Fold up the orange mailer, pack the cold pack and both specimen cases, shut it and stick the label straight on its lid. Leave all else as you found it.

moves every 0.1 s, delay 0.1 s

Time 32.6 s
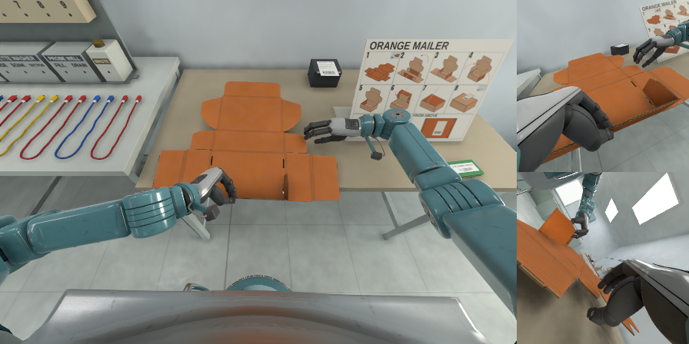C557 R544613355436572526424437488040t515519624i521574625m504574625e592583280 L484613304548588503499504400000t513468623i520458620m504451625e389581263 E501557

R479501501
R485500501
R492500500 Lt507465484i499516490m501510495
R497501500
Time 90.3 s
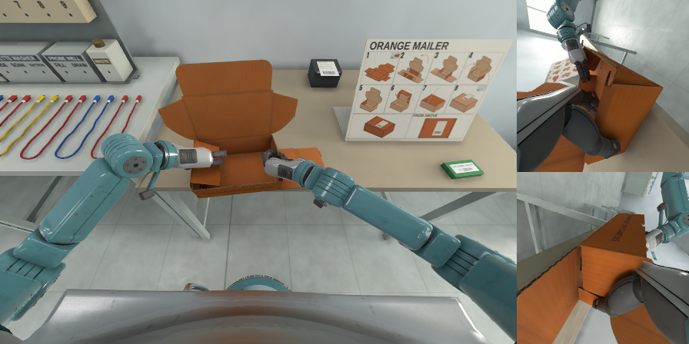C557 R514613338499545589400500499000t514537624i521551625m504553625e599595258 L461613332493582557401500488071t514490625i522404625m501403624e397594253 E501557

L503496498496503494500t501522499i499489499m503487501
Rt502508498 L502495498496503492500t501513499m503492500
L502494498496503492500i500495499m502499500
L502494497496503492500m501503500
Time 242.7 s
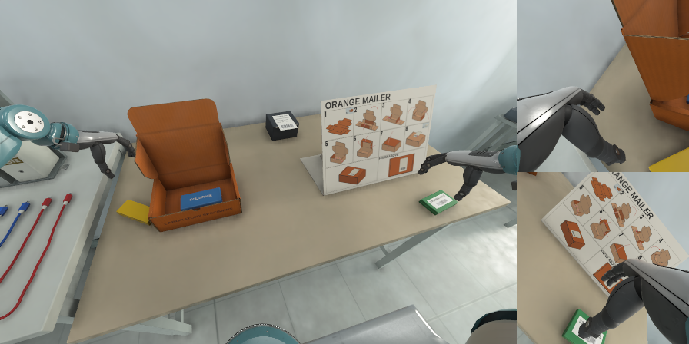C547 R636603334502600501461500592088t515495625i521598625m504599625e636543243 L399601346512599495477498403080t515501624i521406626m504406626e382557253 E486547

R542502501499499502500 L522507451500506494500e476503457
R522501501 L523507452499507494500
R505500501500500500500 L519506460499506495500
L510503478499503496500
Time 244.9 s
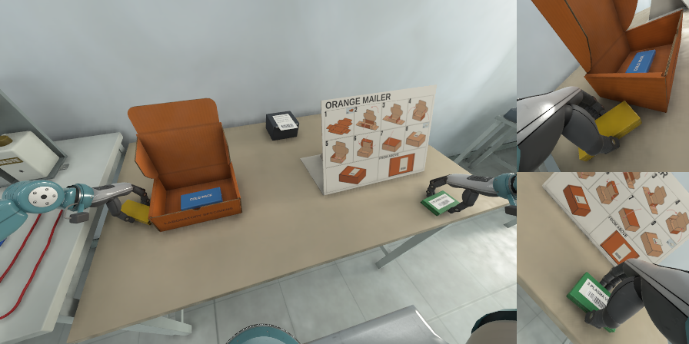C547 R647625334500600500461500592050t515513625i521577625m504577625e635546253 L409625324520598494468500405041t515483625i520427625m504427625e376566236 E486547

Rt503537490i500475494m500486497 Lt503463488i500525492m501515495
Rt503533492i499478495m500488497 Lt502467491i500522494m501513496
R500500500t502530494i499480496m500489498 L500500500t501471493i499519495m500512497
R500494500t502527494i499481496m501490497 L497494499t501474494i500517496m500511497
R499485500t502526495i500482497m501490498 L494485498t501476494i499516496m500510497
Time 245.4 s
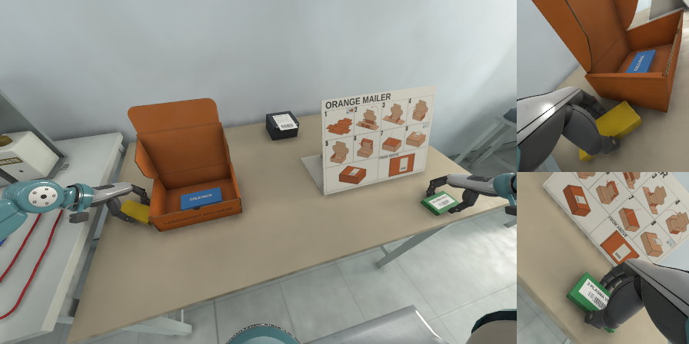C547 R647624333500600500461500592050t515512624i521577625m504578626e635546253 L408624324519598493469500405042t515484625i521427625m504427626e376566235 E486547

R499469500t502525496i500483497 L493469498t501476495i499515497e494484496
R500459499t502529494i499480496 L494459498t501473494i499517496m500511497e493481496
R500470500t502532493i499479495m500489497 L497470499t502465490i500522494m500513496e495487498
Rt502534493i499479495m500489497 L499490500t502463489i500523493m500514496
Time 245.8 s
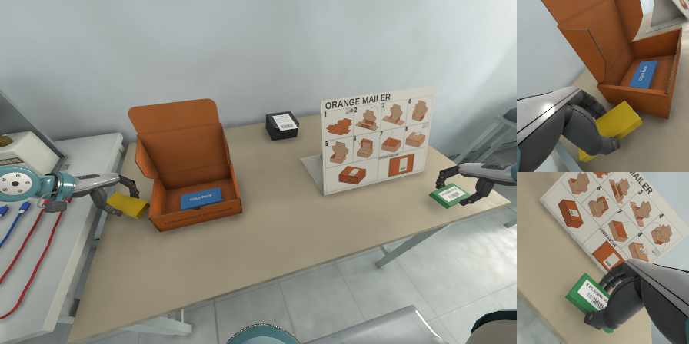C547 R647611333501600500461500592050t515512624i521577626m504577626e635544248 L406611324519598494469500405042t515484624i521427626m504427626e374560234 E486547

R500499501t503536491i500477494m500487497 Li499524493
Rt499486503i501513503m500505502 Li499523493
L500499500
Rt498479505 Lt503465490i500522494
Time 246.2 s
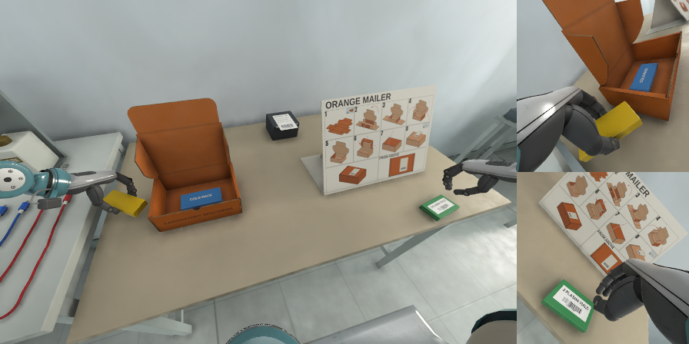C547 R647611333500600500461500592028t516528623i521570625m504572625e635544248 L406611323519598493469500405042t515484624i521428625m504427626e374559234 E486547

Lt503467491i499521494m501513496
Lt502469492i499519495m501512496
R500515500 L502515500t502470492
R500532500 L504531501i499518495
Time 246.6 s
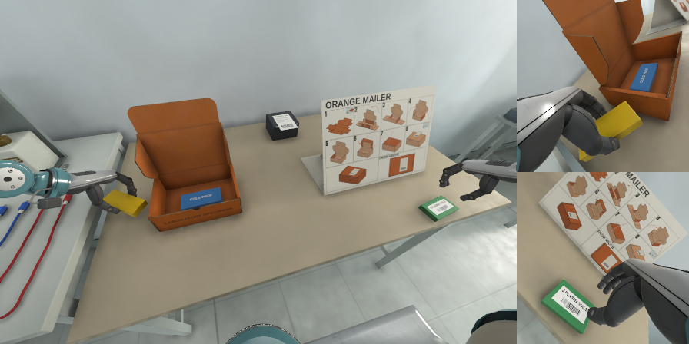C547 R646613333500600500461500592040t515519624i521574625m504574625e635544249 L406613324520598494469500405042t515484624i521428625m505427626e374560234 E486547

R500526501 L503525501
hold
hold
R500504499 L500504499t503469492i500519495
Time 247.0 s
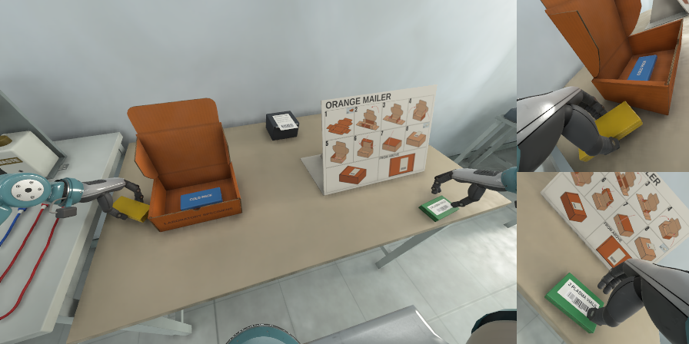C547 R647619334500600500461500592040t515519624i521574625m504574625e635545251 L407619324519598493469500405042t515484624i521428625m505427626e375563235 E486547

hold
R500485500 L499486499
R500465499 L497465499
R501471498 L497470499
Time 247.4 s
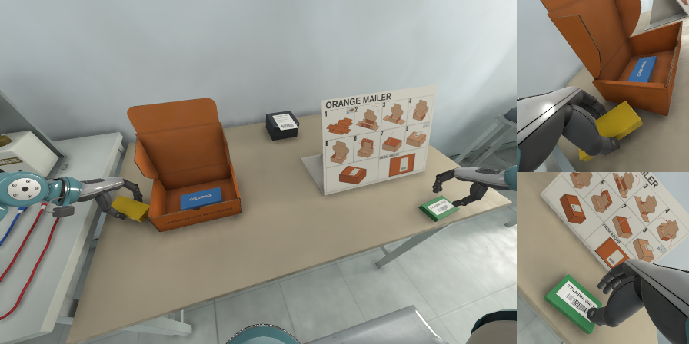C547 R647613333500600500461500592040t515519624i521574625m504574625e635544248 L406613323519598494469500405042t515484624i521428625m505427626e374561234 E486547

L499489499
hold
hold
R492501490t500497500i500503500m500503500 L500491496500493500500
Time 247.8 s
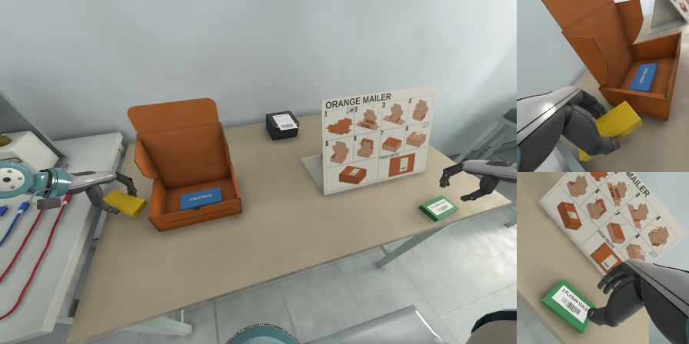C547 R647611333500600500461500592040t515519624i521574625m504574625e635544248 L406610323519598493468500405042t515484624i521428625m505427626e374560234 E486547

R485504482t500492500i500508500m500509500 L501482492500485500500
R489505486t500486500i500513500m500513500 L503478490500482500500
R496506495t500485500i500515500m500515500 L504480490500482500500
R499508500500500501500m500510500 L508485489500482500500
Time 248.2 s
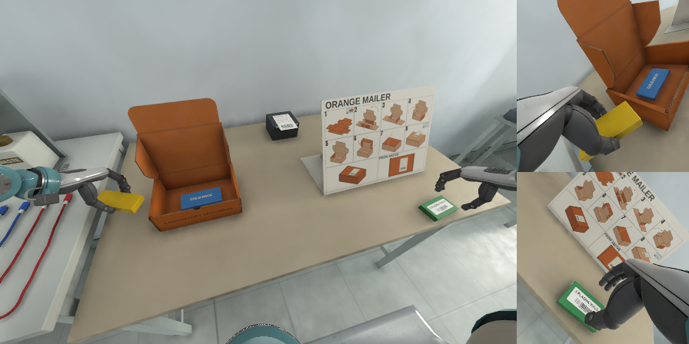C547 R643613328501600500461500592066t515507624i521587626m504587626e636543242 L407602320520598498492500400042t515484624i521428625m505427626e371555228 E486547

R500508500 L513490485500482499500
R500506500 L516493483500482499500
R500506500 L518495485500482500500
R500507500 L526496493500486500500
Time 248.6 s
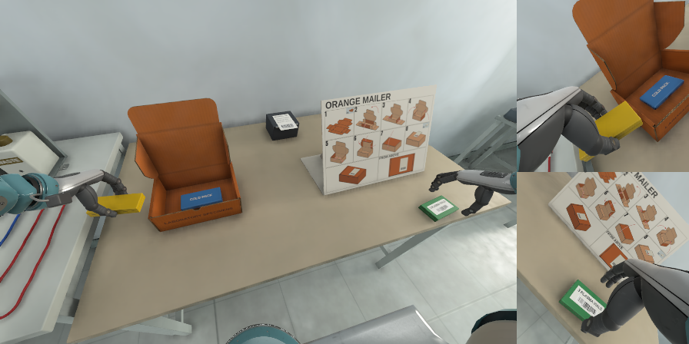C547 R642616328500600500461500592076t515501624i521592625m504592625e636544243 L414599313520598504519500402042t515484624i521428625m505427626e370554224 E486547

R500508500 L536497500500492499500e507508524
R500508501 L545499506e512512535
R501508501 L549501509499499500500e518515542
R501509500 L551501511e523516545
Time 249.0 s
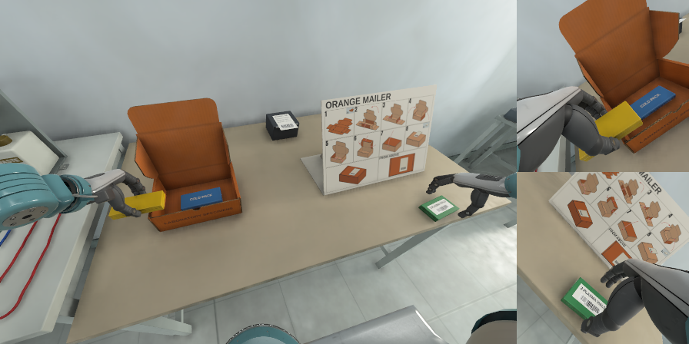C547 R643619328500600500461500592076t515501624i521592625m504592625e635545244 L432598315520598506526500404042t515484624i521428625m505427626e375560238 E486547

R500510500 L549502514e526515545
R500511500 L538505526e528512541
R500511500 L526509538e528509536
R500509500 L519515540e526509529
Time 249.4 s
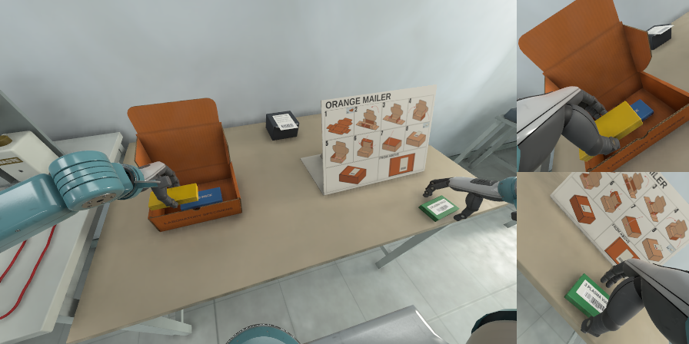C547 R643624328500600500461500592076t515501624i521592625m504592625e635546245 L448601326520598505527499404042t515484624i521428625m505427626e387565256 E486547

R500508500 L516523533e523512521
L513535521e518516509
L509544509e513520500
R500501499 L505537502e507517496
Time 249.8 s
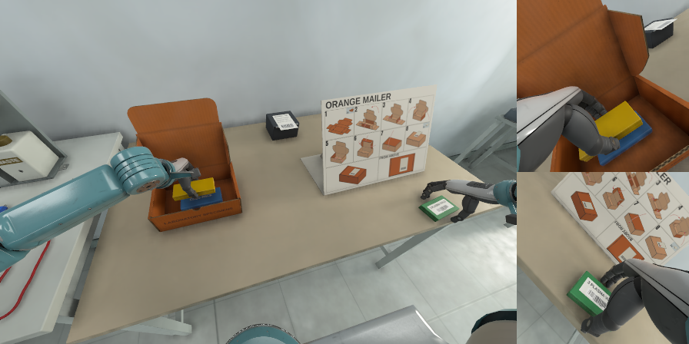C547 R643626328500600500461500592076t515501624i521592625m504592625e635546246 L454614336520598505526499404042t515484624i521428625m505427626e395571261 E486547

L501522500
L499509500
hold
hold
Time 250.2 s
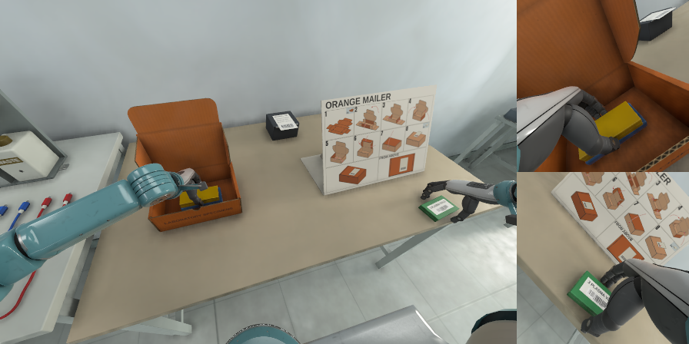C547 R643626328500600501461499592076t515501624i521592625m504593625e635546246 L455620336520598505526500404042t515484624i522428625m505427625e396574260 E486547

hold
Rt500505500i500497500m500497500 Lt503476495i499514497m499509498
R500500500t500510500i500492500m500492500 L500501500t501492499i500505499m500503499
Rt500514500i500488500m500488500 Lt500501500i500499500m500499500
Rt500513500i500488500m500488500 Lt499501500i500499500
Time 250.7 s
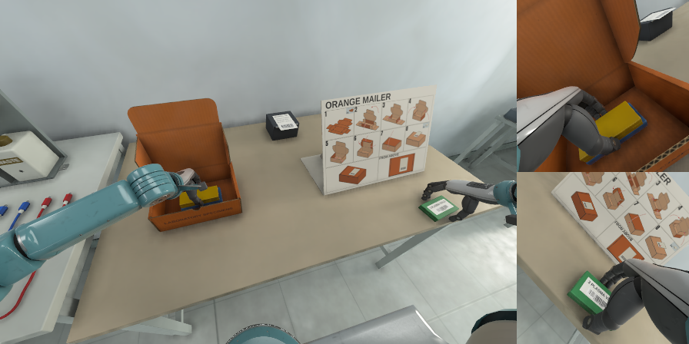C547 R643626328500600500461499592060t515510624i521585625m504586625e635546246 L454620336520598505526500404044t516486625i521427626m505427625e396574260 E486547

Rt500509500i500489500m500488500 Lt499501500i500498500m500498500
Rt501513499i499492499m500497499 Lt500501500i500498500m500497500
Rt502530494i499483497m500494498 Lt500504500i500494500m500493500
Rt504543487i499475494m500490497 Lt500508499i500489500m500487500
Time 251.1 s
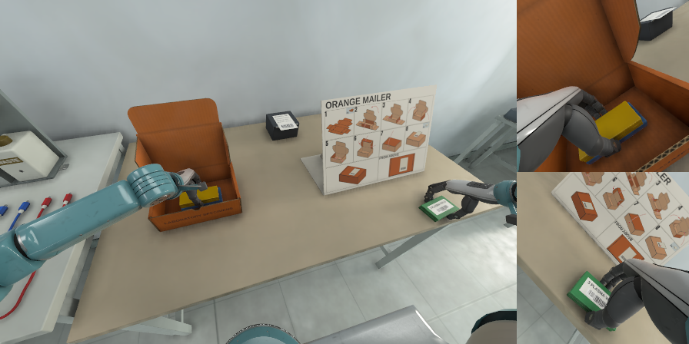C547 R643626328500600500461500592051t515514624i521580625m504581625e635546246 L454620336520598505526500404050t515488625i521423626m505424625e396574260 E486547

Rt504541487m500488497 Lt500508500i500488500m500483500
Rt504543485i499471492m500484496 Lt500505500
Lt500501500m500497500
Lm500502500
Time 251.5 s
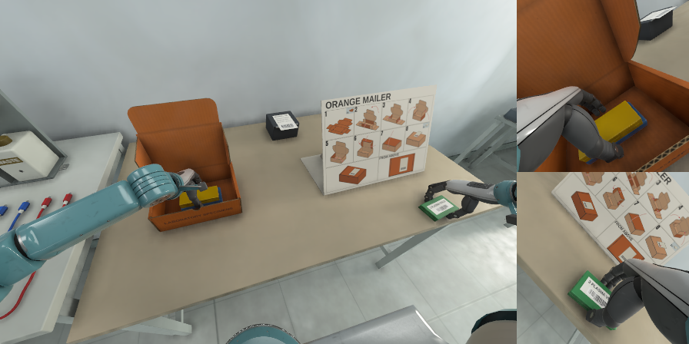C547 R643626328500600500461500592049t515516624i520580625m504581625e635546246 L454620336520598505526500404071t515496624i522412626m505408625e396574260 E486547

hold
Rt504541486i500471493m501485497
Rt503539488i500473494m501486497 Lm500501500
Rt503538488i500474494
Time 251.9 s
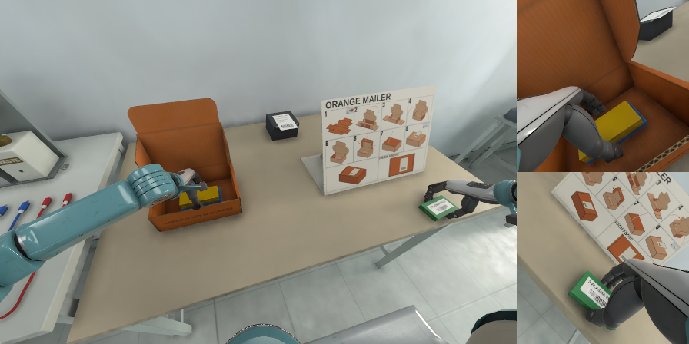C547 R643626328500600500461500592050t515516624i521580625m504581625e635546246 L454620336520598505526500404069t515495624i522412626m505411625e396574260 E486547

Rt503536489i499475494m500487497 L500496500
Rt503535490i499476495 L500477499
L499459497
R500500500t503534490m500488497 L496457489
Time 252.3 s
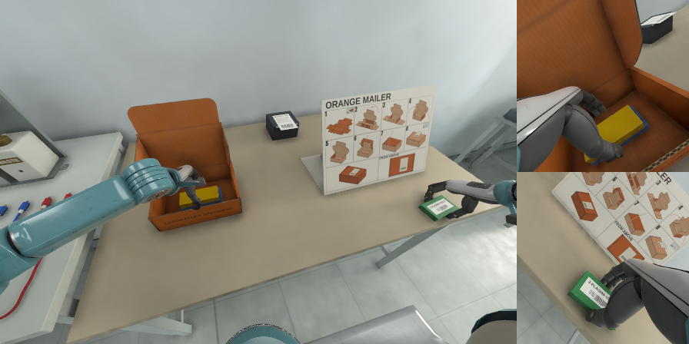C547 R643626328500600500461500592050t515516624i521580625m504580625e635546246 L454611335520598506526500404068t515495624i522412626m505411625e395571261 E486547

Ri500477495 L491465479e483482493
L484476467
Rt503537489i499475494m501487497 L479486458
Rt503538488i499474494 L471493460
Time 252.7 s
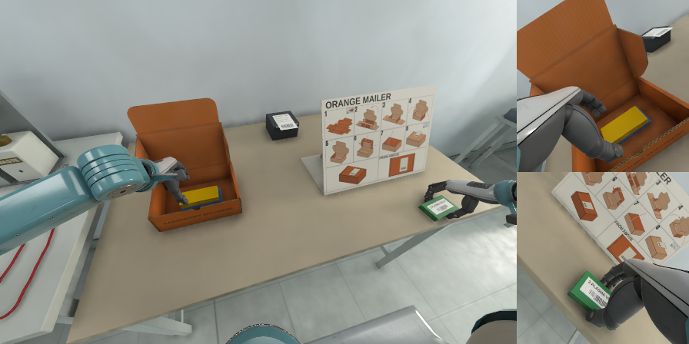C547 R643625328500600500461500592050t515515624i521580625m504580625e635546246 L448600322520598506526500404068t515495624i522412626m505411625e385565254 E486547

R500499500t503539488m500486497 L464496468
R500494500 L456499476
R500487500 L451500482
R500476500 L449500485e480477453
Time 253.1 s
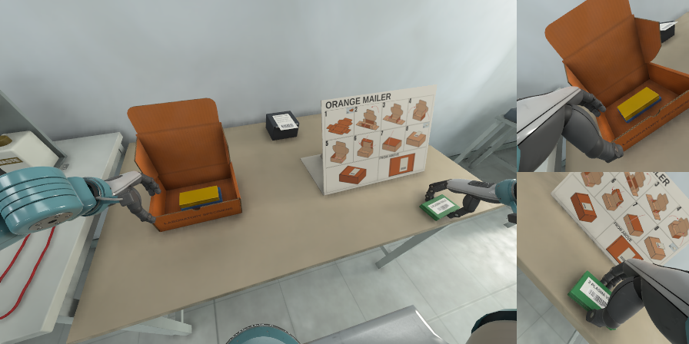C547 R643623328500600500461500592050t515515624i521580625m504580625e635545245 L430599311520598506526500404068t515495624i522412626m505411625e373559234 E486547

R500466500 L448500486
R500459500t503538488 L448500486
R500459500 L451500487
R500474500 L469500492
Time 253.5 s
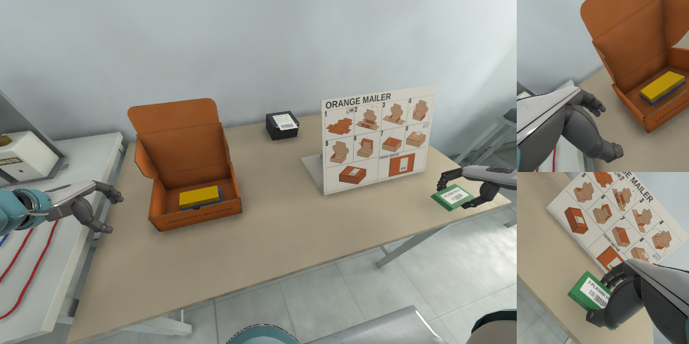C547 R643607328500600500461500592050t514515624i521580625m504580625e636542240 L408599305520598505526500404068t515495624i521412626m505411625e368550215 E486547

R500491500
hold
hold
hold
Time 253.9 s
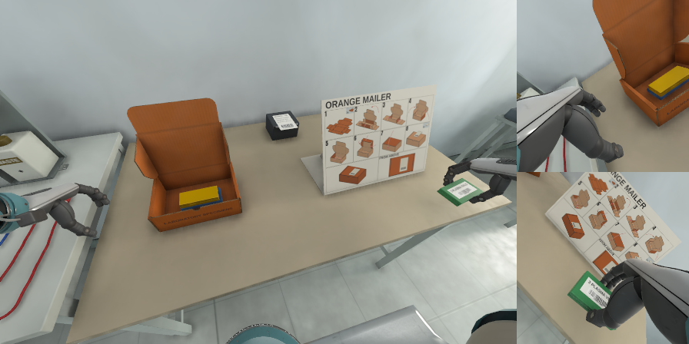C547 R643604328500600500461500592050t514515624i521580625m504580625e636542240 L406599305520598505526500404068t515495624i521412626m505411625e368549213 E486547

hold
R500500501 L500500500
hold
Rt504537489i499475494m500487497
hold
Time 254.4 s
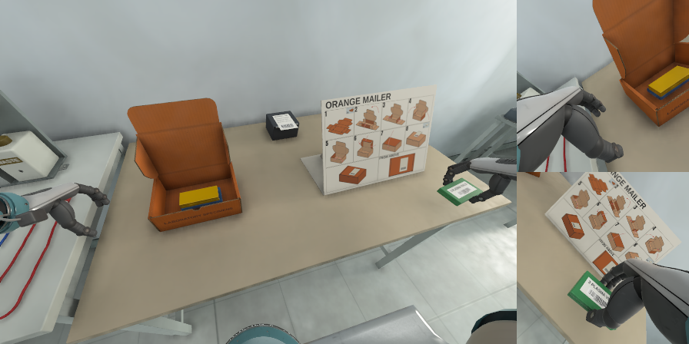C547 R643604328500600500461500592050t515515624i521580625m504580625e636542240 L406598304520598505526500404068t515495624i521412626m505411625e368549213 E486547

hold
R478495499500501500500
R456491497500502500500e499495484
R448490496500502500500e499494485
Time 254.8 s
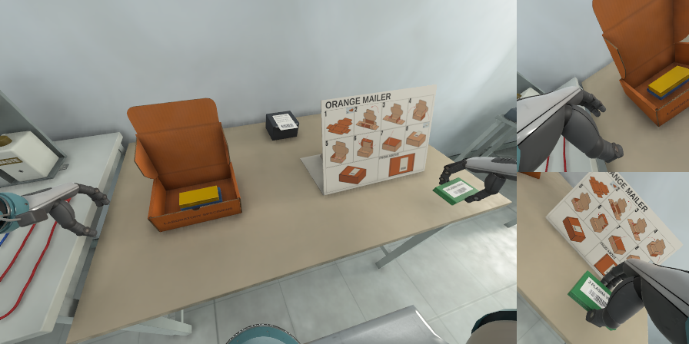C547 R633602328500600500463500593050t515515624i520580625m503580625e635540237 L406598304520598505526500404068t515495624i521412626m505411625e368549213 E486547

R448490496500502500500e499492491
R449490496500502500500e500492495
R448491496500502501500e500494500
R447494498500502501500e501496505
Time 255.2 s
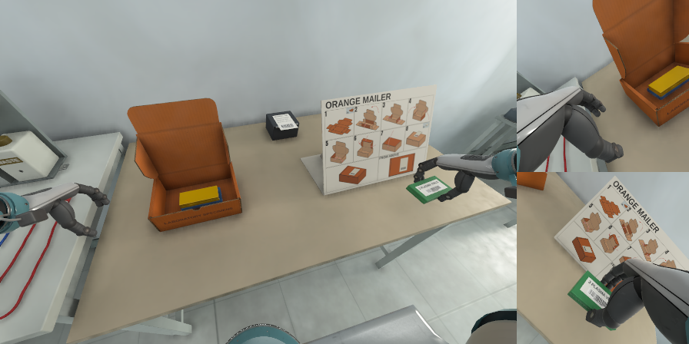C547 R611599326501600501466500594050t515515624i520580625m503580625e635538235 L406599305520598505526500404068t515495624i521412626m505411625e368549213 E486547

R447499498499502501500e501499512
R447499499t503538488i500474494m501487497e501501518
R447499498500501501500e501504522
R447500498500501501500
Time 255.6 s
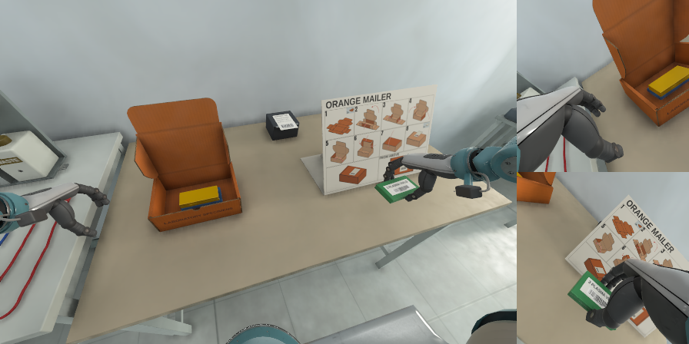C547 R588598325500600500467500595050t515515624i521580625m504580625e636538242 L406598304520598505526500404068t515495624i521412626m505411625e368549213 E486547

R448500498500501501500
R448500499
R447499499500502500500
R447500502
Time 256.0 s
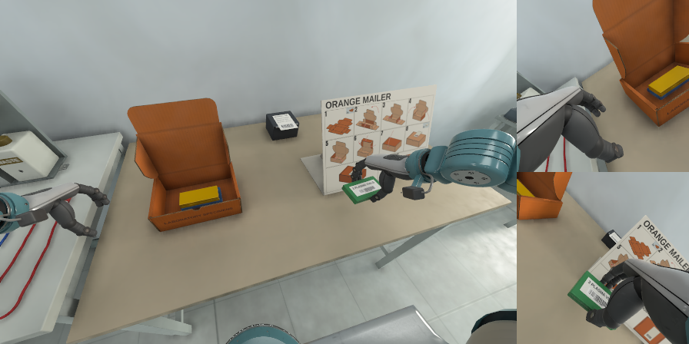C547 R566597324500600500469500595050t514515624i521580625m504580625e633540260 L406599304520598505526500404068t515495624i521412626m505411625e368549213 E486547

R448501506
R449501510500501501500
R449501511500502501500e466505558
R448501511
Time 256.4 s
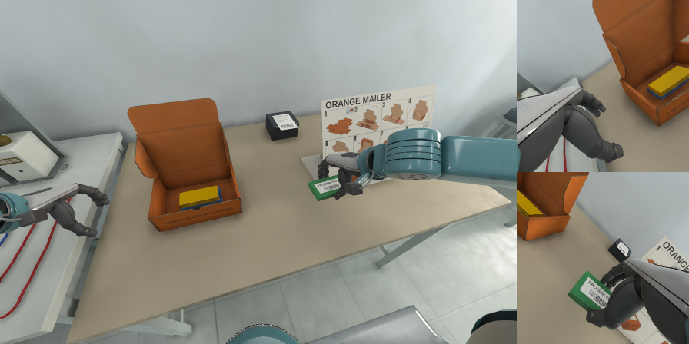C547 R544598328500600500471500596050t514515624i521580625m504580625e622543285 L406598304520598505526500404068t515495624i521412626m505411625e368549213 E486547

R448500511500501500500
R449501511
R449501511500501500500
R449501508
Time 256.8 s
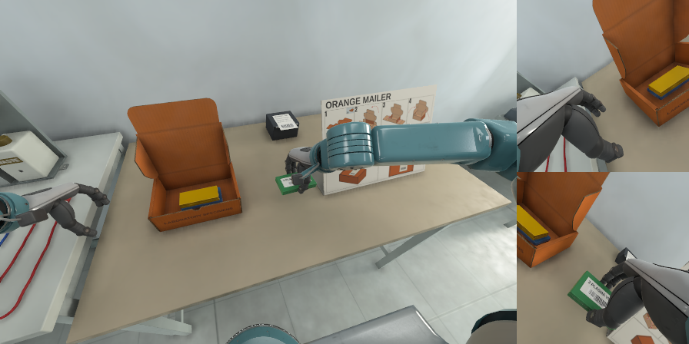C547 R521598333500600500473500596050t514515624i521580625m504580625e602546305 L406598304520598505526500404068t515495624i521412626m505411625e368549213 E486547

R448500504e448503527
R449500497e448502522
R449500490e447501518
R450500486e448501514
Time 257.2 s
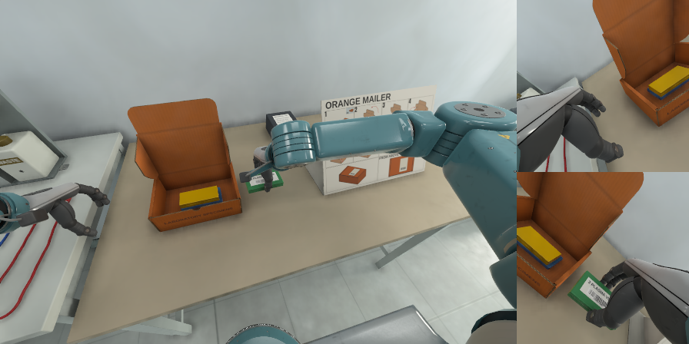C547 R499599332500600500473500596050t514515624i521580625m504580625e579547315 L406599304520598505526500404068t515495624i521412626m505411625e368549213 E486547

R450500486
R450500486
R450500488t504538489
R452502499
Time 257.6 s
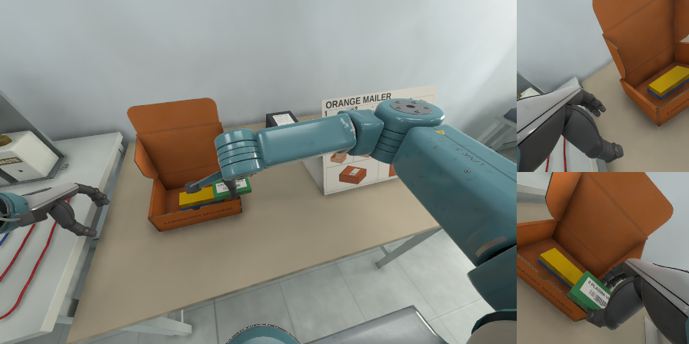C547 R477598326500600500473500596050t514515624i521580625m504580625e557548317 L406598304520598505526500404068t515495624i521412626m505411625e368549213 E486547

R455505511e457500495
R457507522
R461510528500500501500
R472526520t504537489i499475495
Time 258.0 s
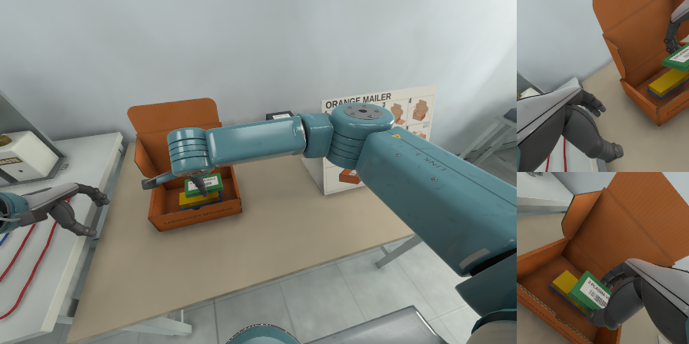C547 R459602334501600500473501596050t515515624i521580625m504580625e539550314 L406598304520598505526500404068t515495624i521412626m505411625e368549213 E486547

R483539508
R493534502
R499521501e497508497
R501510500
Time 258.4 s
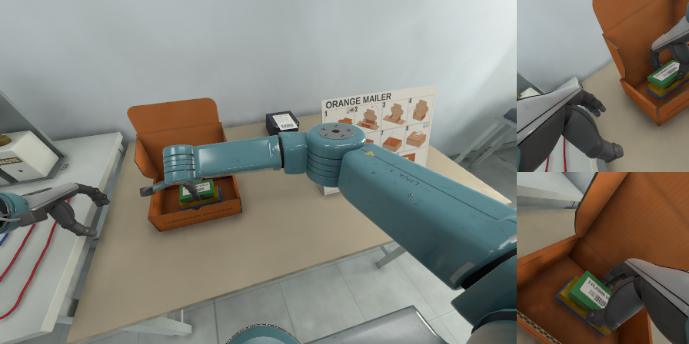C547 R454615336500600500473500596050t515515624i521580625m504580625e534556311 L406598304520598505526500404068t515495624i521412626m505411625e368549213 E486547

hold
hold
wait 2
Rt503528493i499481496m500490498 Lt500496500i500502500m499503500
Rt501510499i500493500m500497500 Lt500491500i500508500m499508500
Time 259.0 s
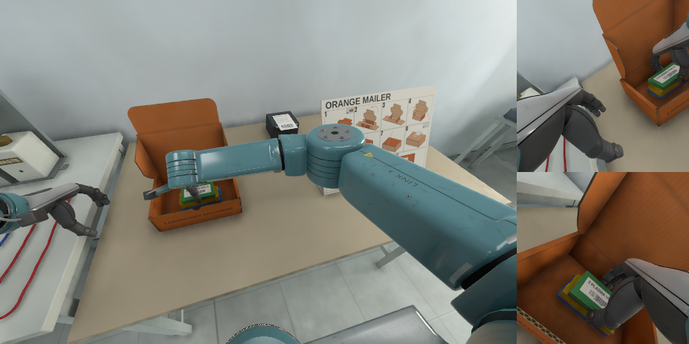C547 R454616336500600500473500596050t515515624i521580625m504580625e534557311 L406599305520598505526500404068t515495624i521412626m505411625e368549213 E486547

Rt500499500i500501500m500501500 Lt500487500i500511500m500512500
Rt500499500i500501500 Li500511500m500511500
Rt500499500i500502500m500502500 Lt500491499i499505499m500503499
Rt500499500i500502500m500502500 Lt500501500i500502500m500501500
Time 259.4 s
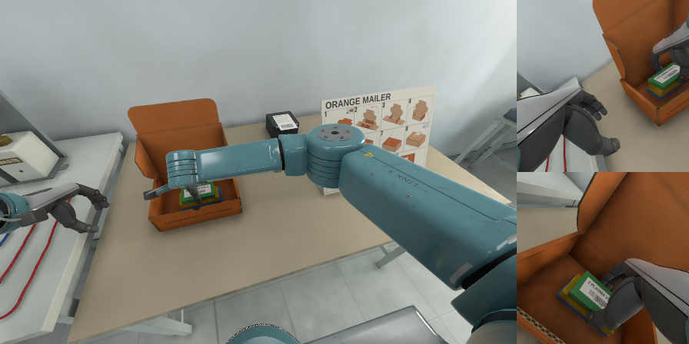C547 R454615336500600500473500596054t515513624i521582626m504582625e534557311 L406599305520598505526500404044t515482624i521423626m504424625e368549213 E486547

Rt500494500i500505500m500506500 Lt500501500i500502500m500501500
Rt500489500i500510500m500510500 Lt501486497i500512498m500507499
Rt500486500i500514500m500514500 Lt500499500i500501500m500501500
Rt500485500i500515500m500516500 Lt500492499i500504499m500503500
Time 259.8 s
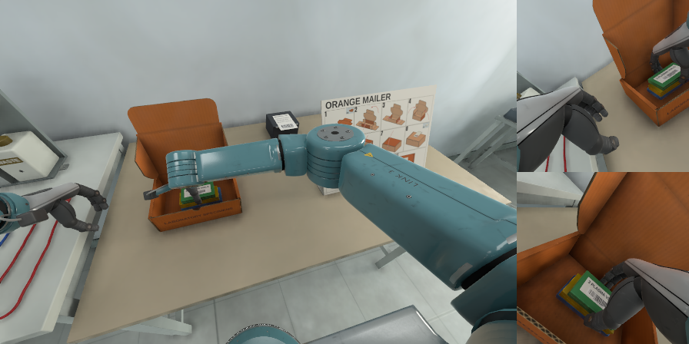C547 R454616336500600500473500596071t515505625i521590626m504590625e534557311 L406599305520598505526500404031t516475623i521431624m504427624e368549213 E486547

Rt500485498i500510499m500513500 Lt499507502i500495501m500498501
Ri500507498
Ri500504499 Li500496501
Lt500502500
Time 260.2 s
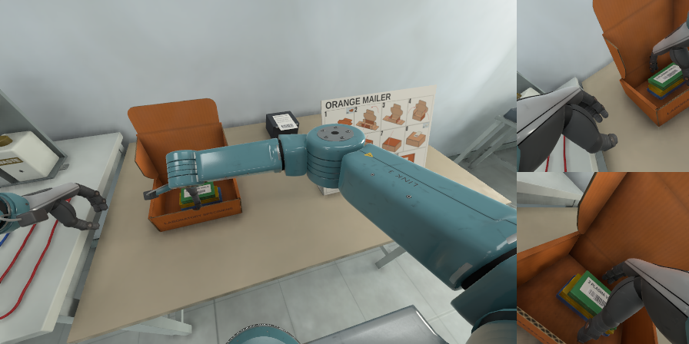C547 R454616336500600500473500596096t515489623i521604624m504605625e534557311 L406599305520598505526500404038t515480625i521427625m504426625e368549213 E486547

Rm500501500
hold
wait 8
R500496500500501500500
R500478498
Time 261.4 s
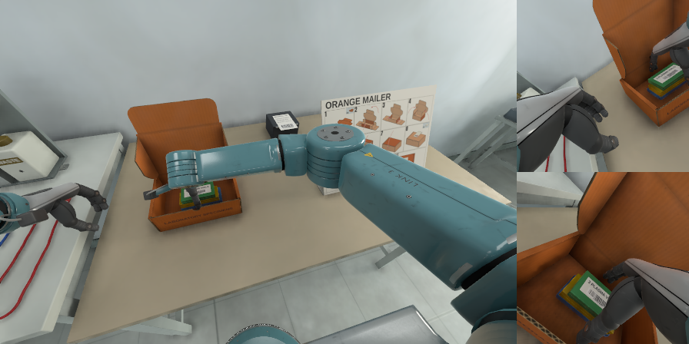C547 R454615336500600500473500596096t515487623i521606624m504606626e534556311 L406599305520598505526500404040t515481624i521426626m504426625e368549213 E486547

R502460493
R516464484
R530478475e527488510 L500497501
R538487469e531492509 L503483505502500497500
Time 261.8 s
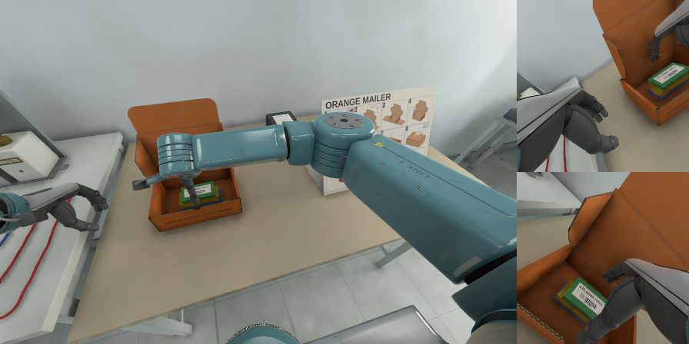C547 R459602331499600500474499597096t515487623i521606624m504606625e541550315 L406599305520598505526500404040t515481624i521426626m504426625e368549213 E486547

R541491470e532495507 L505467509503500494500
R545494484 L505459510503500493500
R549497500 L505458511503501493500
R551499510 L505459511503501493500
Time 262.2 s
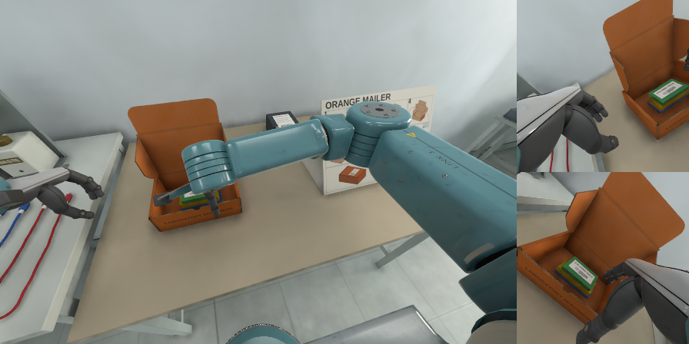C547 R477598322499600501474499597096t515487623i521606624m504606625e558549317 L408585308528595509526501404040t515481624i521426626m504426625e368547215 E486547

R551500515e553495497 L506459511503500493500
R547499517499500500500 L508460513503500493500
R540497519497499502500 L510463516503501493500
R526495523493497507500 L513467520504501493500
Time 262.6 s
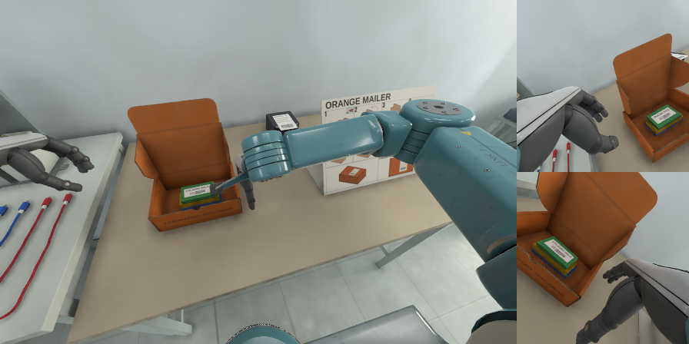C547 R497598328498600500474500596096t515487623i521606624m504606625e581547314 L411567314538591513526503403040t515481624i521426626m504426625e368546222 E486547

R512493526490496511500 L515469524504500493500
R505492528489495513500 L517471526503500493500e506497530
R503492528489495514500 L517472527503500492500
R500493528489495514500 L517472527503500493500
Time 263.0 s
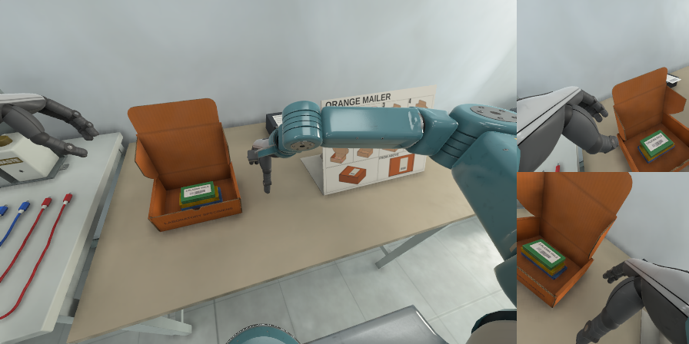C547 R502595339483597484466509594096t515487623i521606624m504606625e592548310 L418553324548586517525505403040t515481624i521426626m504426625e371544235 E486547

R496495528489495514500 L517474528504500493500
R492497527489495514500e496506501 L517484532504500493500
R489499526489495514500e489507504 L516494537504501493500
R487501524489496514500 L516499540504501493500
